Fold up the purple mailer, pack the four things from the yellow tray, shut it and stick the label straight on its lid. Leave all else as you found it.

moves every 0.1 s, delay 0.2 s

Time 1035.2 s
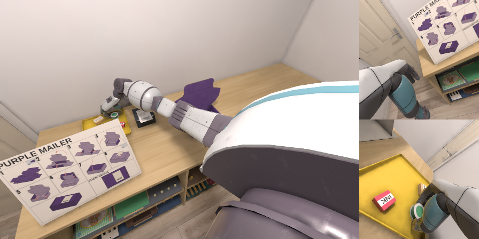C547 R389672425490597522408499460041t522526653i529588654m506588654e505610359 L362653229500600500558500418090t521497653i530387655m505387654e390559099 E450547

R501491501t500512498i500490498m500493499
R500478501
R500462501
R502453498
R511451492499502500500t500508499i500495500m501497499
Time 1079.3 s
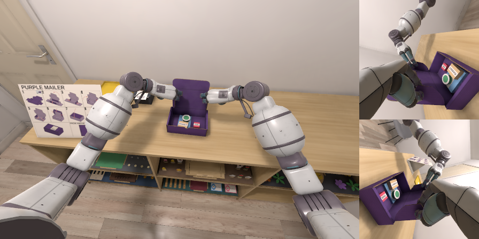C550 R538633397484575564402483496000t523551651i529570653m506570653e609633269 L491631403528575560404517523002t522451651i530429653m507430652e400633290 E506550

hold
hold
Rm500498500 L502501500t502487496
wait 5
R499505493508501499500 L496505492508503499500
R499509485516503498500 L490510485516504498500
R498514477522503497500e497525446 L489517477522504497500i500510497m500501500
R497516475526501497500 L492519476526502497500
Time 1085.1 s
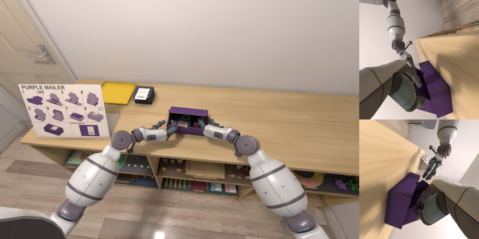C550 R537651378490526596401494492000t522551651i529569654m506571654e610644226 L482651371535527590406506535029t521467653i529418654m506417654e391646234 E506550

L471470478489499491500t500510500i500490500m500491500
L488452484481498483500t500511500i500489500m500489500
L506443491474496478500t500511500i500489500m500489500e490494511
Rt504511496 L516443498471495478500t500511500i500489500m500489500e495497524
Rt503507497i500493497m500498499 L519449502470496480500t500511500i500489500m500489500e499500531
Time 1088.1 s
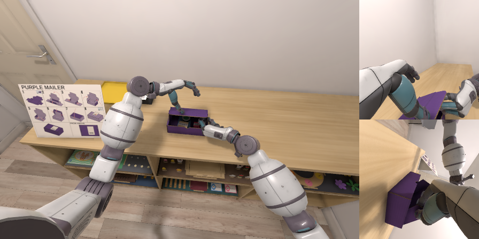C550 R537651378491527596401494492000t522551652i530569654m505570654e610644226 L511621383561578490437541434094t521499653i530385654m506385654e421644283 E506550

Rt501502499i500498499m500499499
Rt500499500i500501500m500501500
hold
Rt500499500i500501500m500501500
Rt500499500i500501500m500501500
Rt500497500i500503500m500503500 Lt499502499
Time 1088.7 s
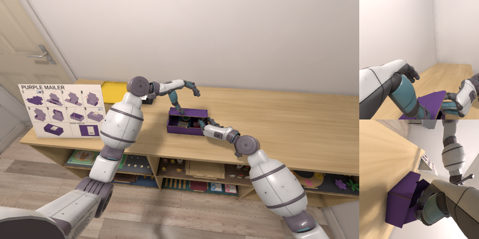C550 R537651378491527596401494492002t522549652i530570654m505572655e610644226 L511621382561579490437541434094t522499654i530385654m506385654e421644282 E506550

Rt500496500i500503500m500504500
Rt500496500m500503500
Rt500496501i500502500
Rt500496501i500502500
Rt500493501i500505500m501503500 Lt499501500
hold
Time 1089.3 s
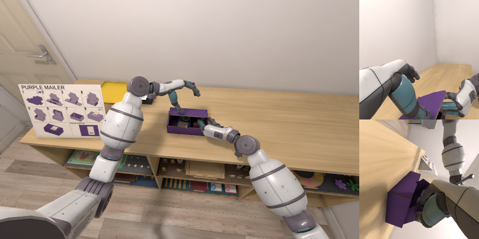C550 R537651378491527596401494492011t522544653i530574654m505576655e610644226 L511621382561579490437541434095t522500653i530385654m506385654e421645282 E506550

hold
Rm500501500
Rt500499500 Lt498501500
Rt500498500i500501500m500502500
Rt500496500i500504500m500504500
Rt500496500
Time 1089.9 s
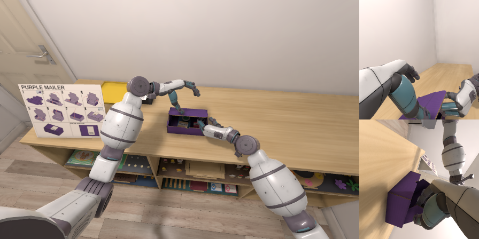C550 R537651378490527596401494492021t521537653i530579654m506579655e610644226 L511621382561579490437541434095t521500653i530385654m506385654e421645282 E506550

R499500500
hold
hold
R500500498 Lt500502500
R499500489
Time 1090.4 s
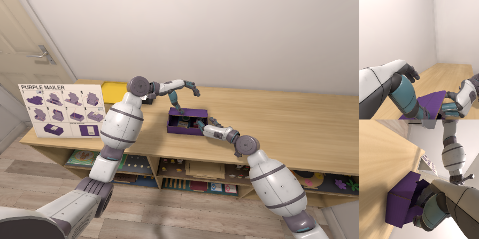C550 R537651378490527596401494492029t521533653i530583654m506583655e610644226 L511621382561579490437541434095t521500653i530385654m506385654e421644282 E506550

R497501479
R496501472
R496501468e501499470
R500500466
R507498466499501500500t500499500i500502500m500502500
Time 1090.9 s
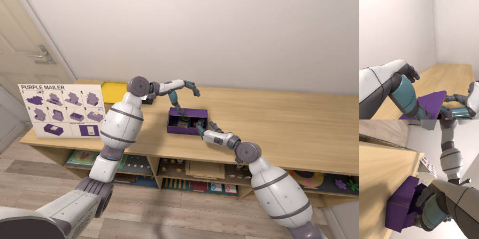C550 R535651367491527596401494492029t521533653i530583654m506583655e612644216 L511621382561578490437541434095t521500653i530385654m506385654e421645282 E506550

R522493470496503502500t500495500i500505500m500505500 Lt499501500
R531489476492506504500t500492500i500508500m500508500e507491469
R527488494485511507500t500489500i500510500m500510500e478511484
R517489512480516510500t500489500i500511500m500511500e450529506 Lt500501500
R512490524476519512500e437536526 L499503500499500499500t501500500
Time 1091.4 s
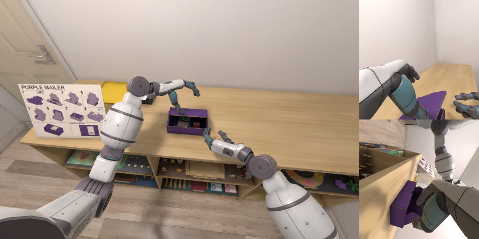C550 R545648354497538592401488502045t521526653i530591654m506591655e612641201 L511621383561579490437541434096t520500653i530385654m506385654e420645283 E506550

R513490530471522514500e433534547 L498512496498498497500e505507487
R515489535467525515500e437526569 L498521491496497496500e505512476
R514488539465526515500e450514586 L498527486496497495500e504514470
R510489542465524513500e464501595 L498528486496497495500
R501493545468517508500e477489597 L499529489
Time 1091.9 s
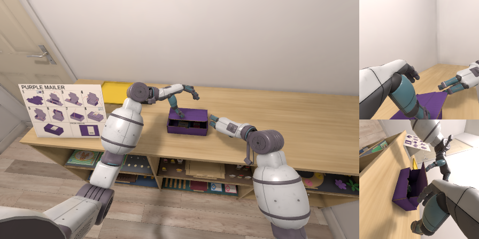C550 R553645366512576564413478543060t521518653i530598654m506598655e588654219 L511626380565576489440541431095t521500653i530385654m506385654e422647278 E506550

R491496549471510503500e485478595 L499525492499499498500
R483499551474503499500e488470592 L499523492
R475500553477496495500e488462588 L499521493
R468504553479491493500e485456583 L499518495
R466504552481489492500e481451577 L499509497t501501499
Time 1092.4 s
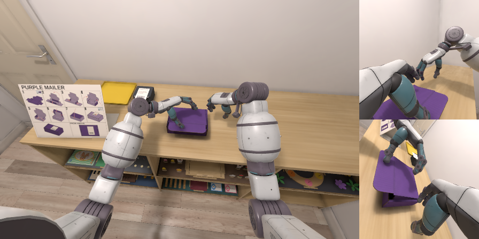C550 R550644388515598513426503567060t521518653i530598654m506598655e576647267 L510639374568572488444541428095t521500653i530385654m506385654e422652265 E506550

R466506549483488493500e479449569
R463509540486490494500e486451557
R460511530490493496500e495456544
R459514516495496498500e499470527
R461515506499498500500e500484513 Lt499502500
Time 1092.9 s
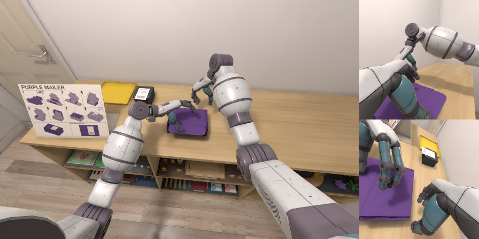C550 R533648411528595484418533546060t521518653i530598654m506598655e567622306 L510643373568572488444541428094t522499653i530385654m506385654e423653262 E506550

R467515500e501493505
R476511499e499498501
R487506499e499502499
R494503499 Lt499500501
hold
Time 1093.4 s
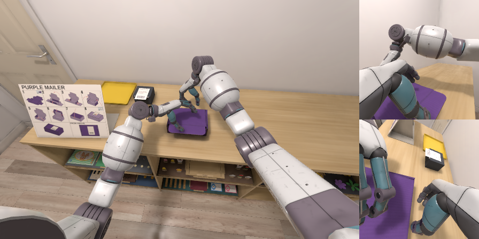C550 R517654414531593482417535543060t521518653i530598654m506598655e566612315 L510643373568572488444541428096t522501653i530385654m506385654e422653263 E506550

hold
Lt499500500
hold
R500501500
R500502499
Lt498500499
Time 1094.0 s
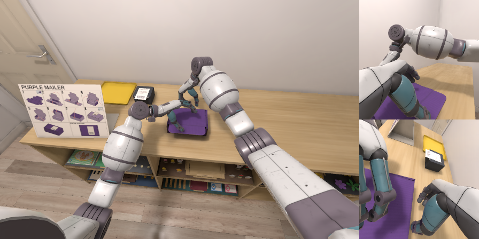C550 R516654414530594482417534543060t521518653i530598654m506598655e566612314 L510643373568572488444541428095t522500654i530385654m506385654e422653263 E506550

hold
hold
Lt499500500
R499503500500499500500
R497510499500497500500
R495514497500496500500 L501503499502501503500
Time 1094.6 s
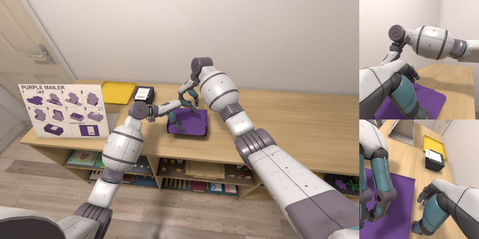C550 R516654413530594482417534543060t521518653i530598654m506598655e566612314 L510643373568572488444541428095t521500653i530385654m506385654e422653263 E506550

R496512493 L501509496506503507500
R498505493500499500500 L501514493509505509500t500500501
R500502495 L501517492509505510500
Rt502500500 L501518494507504507500t500501500
R501502500 L500519498
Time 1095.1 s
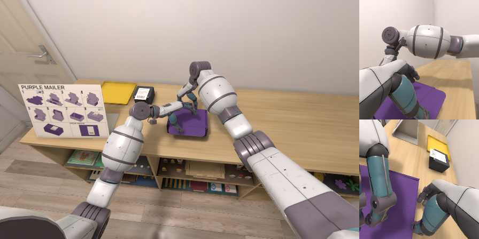C550 R514659411531594484415535540060t520518653i530598654m506598655e565614313 L510646372561579491438541434094t521499653i530385654m506385654e420652263 E506550

L499522500501501497500
L498522501500502489500t499505499
Rt503500501 L497520500499502481500t498505498
L497517500498500474500t496504499e516509480
L498513500498499473500e513507483
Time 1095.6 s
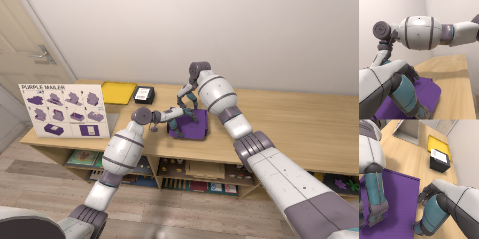C550 R514659411531594484415535539061t520517653i530598654m506598655e565614313 L510656371560579493434545439093t524498654i530385654m506385654e419653260 E506550

Rt503501500 L498511500498499477500t495502499e510504489
L499503502498499485500t494499500e505501496
L500494504498499494500
Rt503501500 L501488506499499500500t495497500
L502485508499499503500
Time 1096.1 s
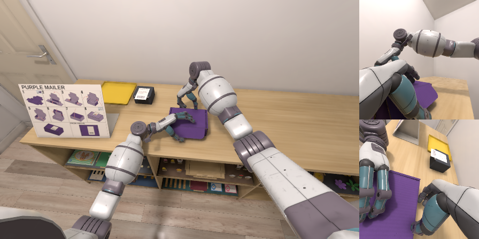C550 R515659411531594484415535539061t521517653i530598654m506598655e565614313 L509660370585551491455563437099t523503652i530385654m506385654e423655253 E506550

R500502500500498500500t503502500 L502484508499499504500t497493501
R500503500500494500500 L501485510500500505500t497493501
R500503502500490501500t502503500i501499501 L501485511502501506500t496492501
R500504504500485502500 L502484512503501509500t496490501
R501506504500482505500t498503500 L503485512505502513500t495490501
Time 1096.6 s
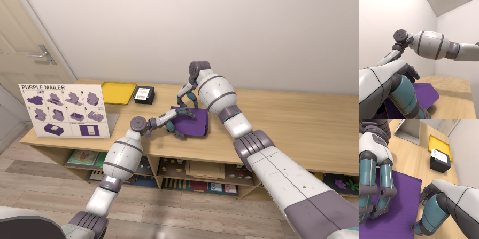C550 R515659412533593485414536536062t523516653i529599654m506598655e565613314 L510654373583555490453559434100t522505652i530385654m506385654e420654257 E506550

R502507503501482509500t497506500i501497500m500498500 L503485512506503515500t495491501
R504509502501487513500t498509499i501496499m500497499 L503487511507504516500
R506510500501496517500t499499500i501500500m500500499 L503489509507505517500
R507509498501501518500i501501500m500501500 L502491507507505516500
R506508497501502516500 L502493506506505514500t496499499
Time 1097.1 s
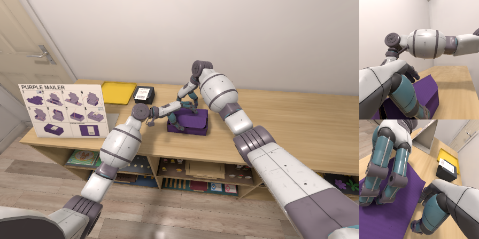C550 R515661414522597494403522513054t522523653i529597654m506596654e566612314 L511647378565576493436550442091t521496654i530384654m506385654e411647272 E506550

R503506498500501510500i502500500 L502496504505504511500
R501503499500501505500 L500498503t495499500
Ri502499500 L500500502500502503500i501504501
R500501499500499500500 L500501501t494498500i501505502
L500501501i501506502
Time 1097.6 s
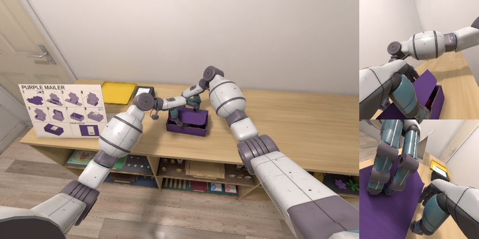C550 R516664414502600494402503517060t522518653i529599655m506598654e568617310 L511645380551586497425543449096t522499653i529381654m506385654e408643278 E506550

hold
Li501507501
L502501502501504505500
Ri502499500 L503501503504509510500t494497500i501507501
L504500503505513513500t493496500i501507501
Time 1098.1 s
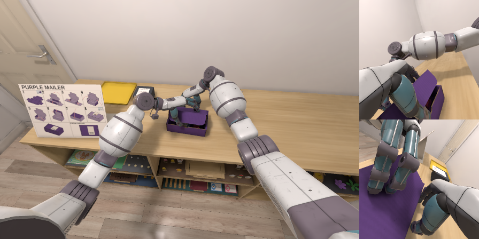C550 R516664414502600494402503517060t522518653i529598655m506598654e568617311 L511645380551586497425543449096t522500653i530382655m506385654e408643278 E506550

Ri502500500 L506501503505514514500i501507501
R500501499 L506502503506513513500
L506505500506513511500i500501500
L504508497505511507500i500499500
L502510495502506504500t495496499i501499500
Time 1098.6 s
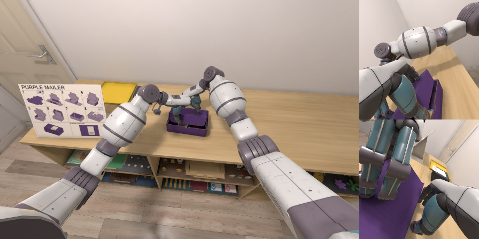C550 R516664414502600494401503517060t522518653i531598654m506598654e568617310 L512646381534594497411532467093t520500653i530389655m506385654e408636289 E506550

Ri500501500 L501511496i502499500
Ri500502500 Lt493496499i503500500
Li503500500
hold
Li503500501
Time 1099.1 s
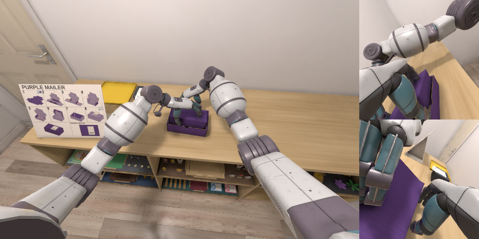C550 R516664414502600494401503517059t522518653i530597654m506598654e569617310 L512649379530595499408529475094t523500653i528385654m506385654e407636290 E506550

Ri501502500 L501501498498498505500t492496500
L500501494496492508500i503501501
Ri501503501 L500504490497488511500
L501507489498488514500
L502510490500492517500t498499501
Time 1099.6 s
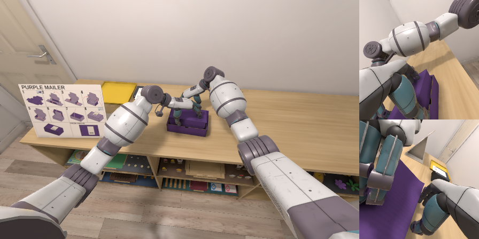C550 R516664414502600494401503517060t522518653i530598654m506598654e568617310 L512649378526597498408524468094t519499653i531384655m506385654e407636290 E506550

Ri500499500 L503512493502497517500t504502501i500502500
Ri499498499 L502510496502500513500t506503500i499502499
Li499501500
Li498499500
Lt501501500
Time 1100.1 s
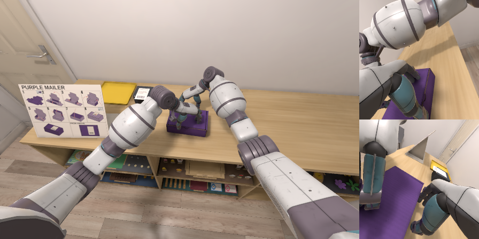C550 R516664414502600494401503516060t522518653i530599655m506598654e568617310 L512654374500600502410501457094t519499653i531386655m506383654e408634293 E506550

hold
L500503500m500502501
L500504500
L500505500
L500505500
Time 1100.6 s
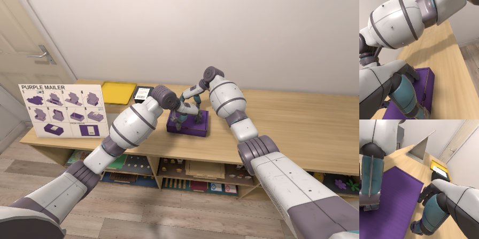C550 R516664414502600494401503516060t522518653i530598654m506598654e568617310 L512654374500600502410501457096t521500653i530385655m506383654e408634293 E506550

L500505500
L500506500
hold
hold
R500499502 L499503500
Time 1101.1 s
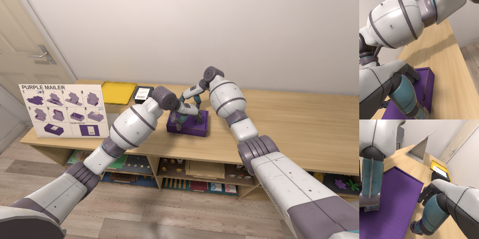C550 R516664414502600494401503516060t522518653i530598654m506598654e568617311 L512655374501600502410502457095t521500653i530385655m506384654e408635293 E506550

R501491505 L498494500
R503481508 L495483500499500501500t501498500m500503500
R510472507 L482475502501498498500t501494500i500504500m500506500
R518469501 L465476502502495496500t500491500i500507500m500508500
R528468492 L452480501502493494500t500490500i500510500m500510500
